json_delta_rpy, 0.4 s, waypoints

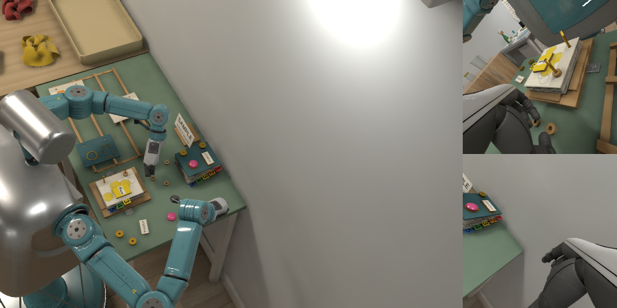R 468 -413 175, 0 0 -100, 100 -9 0, 72, tips 15 -12 123, 16 106 124, 6 44 74. L 502 -65 19, 0 0 -100, 77 64 0, 14, tips 17 -27 107, 17 -67 108, 7 -43 74. Base. Camera -159 -864 1665, 47 33 -82, 70 -70 12

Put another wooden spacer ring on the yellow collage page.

{"right": {"position": {"x": 0.0, "y": 0.1, "z": 0.1}, "grip": 0.74, "thumb": {"thumb_x": -0.1, "thumb_y": 0.3, "thumb_z": 0.1}, "index": {"index_x": 0.2, "index_y": 0.1, "index_z": 0.4}, "middle": {"middle_x": 0.0, "middle_y": 0.0, "middle_z": -0.1}}, "left": {"position": {"x": -1.9, "y": 3.6, "z": -24.6}, "rotation": {"roll": 0.0, "pitch": 0.0, "yaw": 0.1}, "thumb": {"thumb_x": 0.0, "thumb_y": 0.1, "thumb_z": 0.1}, "index": {"index_x": -0.4, "index_y": 0.2, "index_z": 0.0}, "middle": {"middle_x": 0.0, "middle_y": -0.1, "middle_z": -0.6}}, "base": {"forward": 0.0, "left": -0.1, "turn_left": 0.0}}
